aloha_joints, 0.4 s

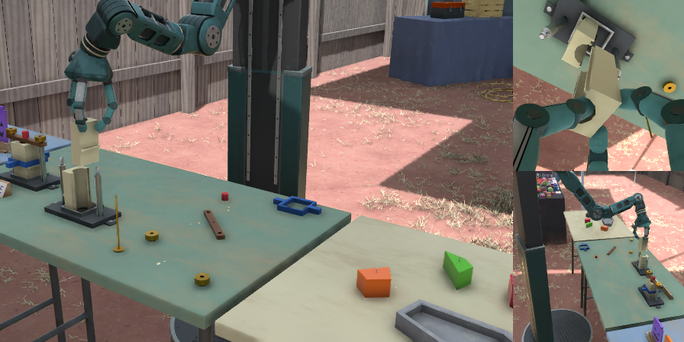R joints 16 30 81 -38 -98 -98, 547 -196 215, 18 -2 -98, 24 97 3, 25, tips 0 -12 152, 22 12 153, -22 13 153. Torso joints 825. Base. Camera 1643 559 555, -90 -30 -32, -33 95 2
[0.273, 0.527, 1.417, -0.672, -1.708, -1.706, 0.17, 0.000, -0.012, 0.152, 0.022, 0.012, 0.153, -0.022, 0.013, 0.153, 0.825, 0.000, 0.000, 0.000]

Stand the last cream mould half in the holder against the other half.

[0.276, 0.549, 1.334, -0.666, -1.684, -1.656, 0.07, 0.000, -0.005, 0.149, 0.020, 0.012, 0.152, -0.021, 0.012, 0.152, 0.825, 0.000, 0.000, 0.000]
